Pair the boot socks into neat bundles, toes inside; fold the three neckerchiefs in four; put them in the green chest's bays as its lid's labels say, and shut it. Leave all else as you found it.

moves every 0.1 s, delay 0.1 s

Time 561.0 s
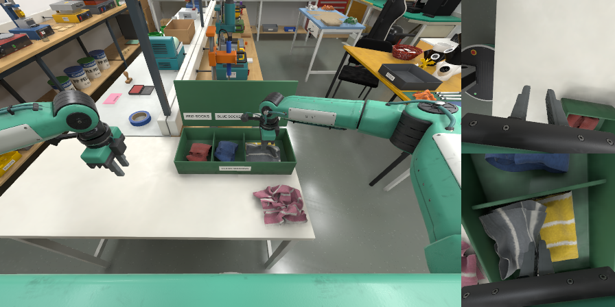C549 R534643381500600502502498600004e606564323 L415614330500600500500500600026e343554271 E500549

R500509513503500500500
R500507511503500500500
R501507510504500500500
R501507509504500500500
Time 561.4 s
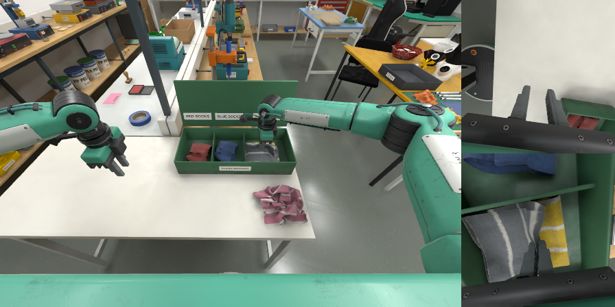C549 R534648387500600507501493600004e602567325 L415614330500600500500500600026e343554271 E500549

R501506508504500500500
R501504507505500500500
R500503505504500500500
R501501502503500500500
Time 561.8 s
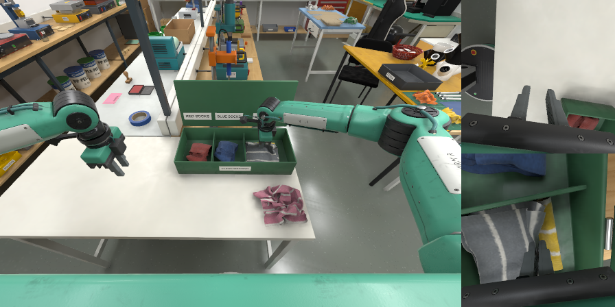C549 R533650390500599513501487599004e601569325 L415614330500600500500500600026e343554271 E500549

hold
hold
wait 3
R501499501502500500500
R501499502504500500500
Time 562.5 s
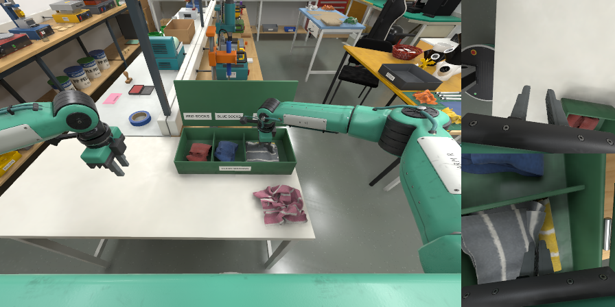C549 R534650390500599514501486599004e602569325 L415614330500600500500500600026e343554271 E500549

R501500503504500500500
R502500504504500500506
R502500505505500500500
R501499504505500500509
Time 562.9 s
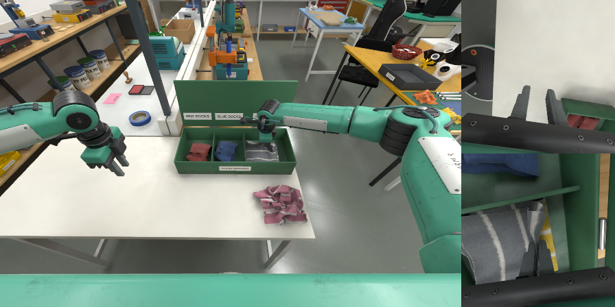C549 R534651392500598520501480598009e602568324 L415614330500600500500500600026e343554271 E500549

R501498503505500500500e500496500
R501498503505500500510
R501499503505500500500
R501500503504500500500
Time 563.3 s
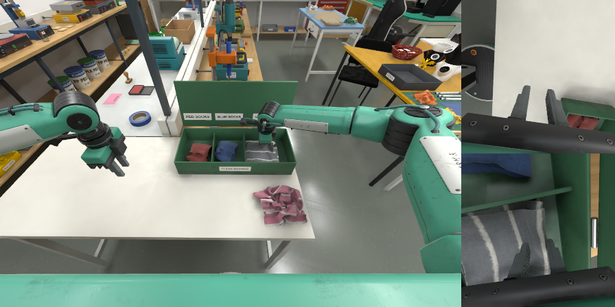C549 R534651394501596527501473596028e603568324 L415614330500600500500500600026e343555271 E500549

R501499504504500500500
R501498504505500500500
R501498504505500500500
R501498505505500501500
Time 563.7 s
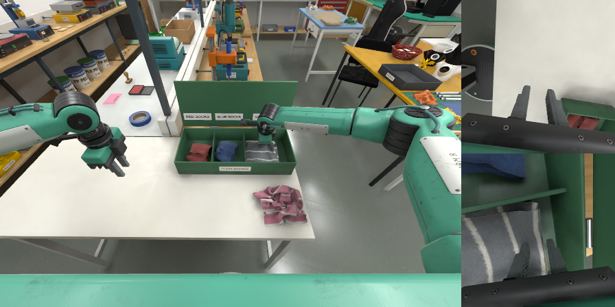C549 R534651396501594533501467594028e603568324 L415614330500600500500500600026e343555271 E500549

R501498504505500500500
R501498502504500500500
R500494500
R501490497499500500500
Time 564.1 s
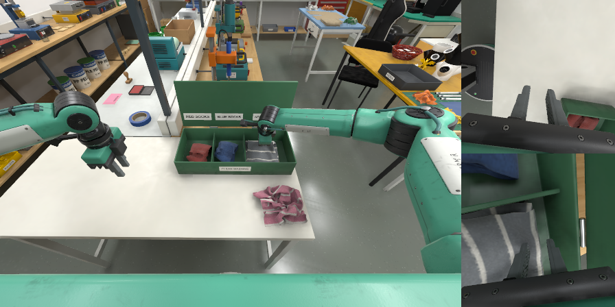C549 R534650398500592540501460592028e604568324 L415614330500600500500500600026e343555271 E500549

R501485495497500500500
R501481494497500500500
R501478493497500500500
R500478491496500500500
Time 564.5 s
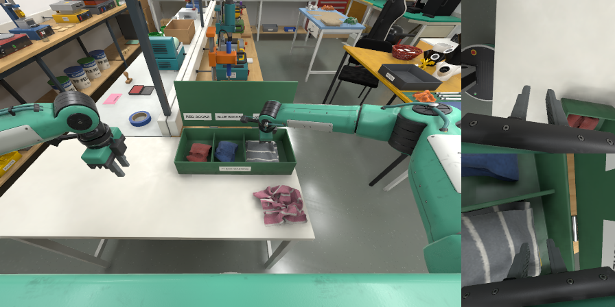C549 R534645397500593537501463593028e605565323 L415614330500600500500500600026e343555271 E500549

R500478488494500500500
R501478485493500500500
R501478480492500500500
R501478476491500500500
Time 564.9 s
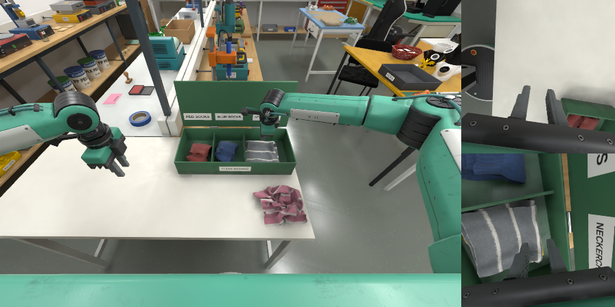C549 R534634391500596528501472596028e608559322 L415614330500600500500500600026e343555271 E500549

R500478475491500500500
R501481477491500500500
R501486481491500500500
R501491487491500500500
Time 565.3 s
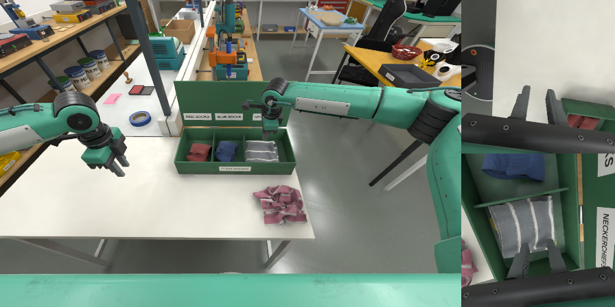C549 R534626382500599515501485599028e610555321 L415614330500600500500500600026e343555271 E500549

R500495493
hold
R501499498
hold
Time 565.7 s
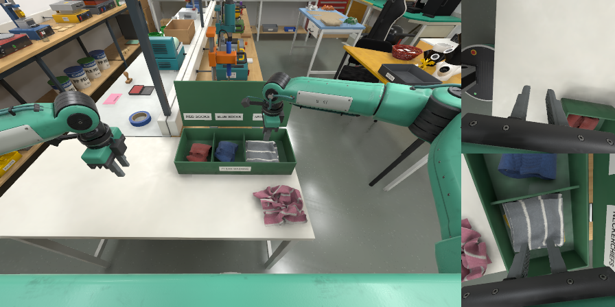C549 R534624379500600509501491600028e609555322 L415614330500600500500500600026e343555271 E500549

hold
hold
R502499496499500501500 L504500498
R504499491498500501500 L509500497
R507499483498500500500 L516501495
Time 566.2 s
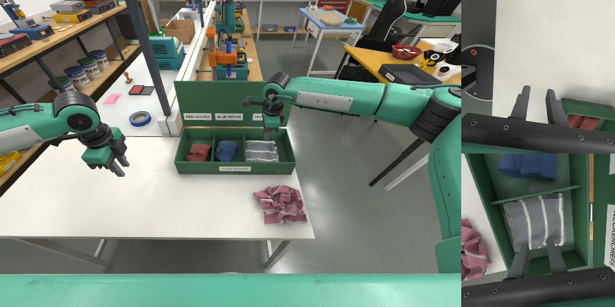C549 R534624378500600508501492600028e611555321 L416615330500600500500500600026e344555272 E500549

R509499477498500500500e513496492 L522502493
R511498472 L528503491
R512497468498500500500 L533503491
R514498464 L537504490500501500500e517496531
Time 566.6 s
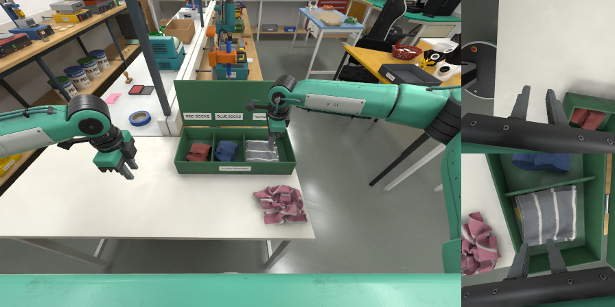C549 R537623370500600506501494600028e615553318 L424615328500600500500500600026e346555277 E500549

R515499463498500500500 L540505489e520497534
R515499462497500500500 L543505488
R514498462 L545506487
R513499464498500500500 L545507487
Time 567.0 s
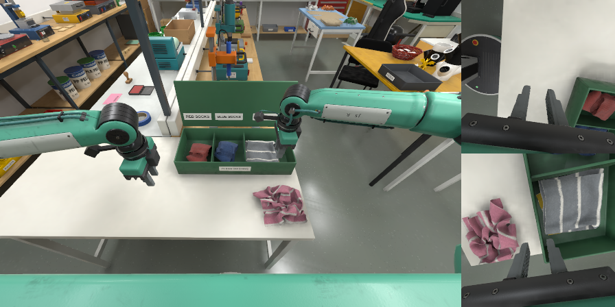C549 R543623354500600503501497600028e625553311 L441618324499600500501500600026e354554292 E500549

R513499466498500500500 L545507487
R513501467 L544507488
R512502468 L542507489e539502534
R512505466 L539507489
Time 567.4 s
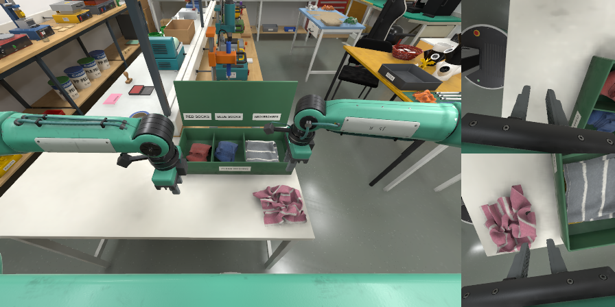C549 R548623340500600501501499600028e633553303 L460621318499600500501500600026e369557308 E500549

R513507466 L536507490
R513510465e517505480 L535509490
R513511465e515505480 L534509491
R513513467e515506480 L535511491
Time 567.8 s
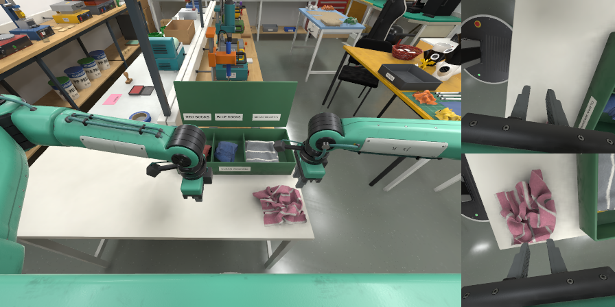C549 R555627324500600500501500600028e642556292 L479626314499600500501500600026e389560322 E500549

R512514469e514508481 L536512490
R510514472e511506484 L537514490
R508515476 L537515490
R506514482 L535514490
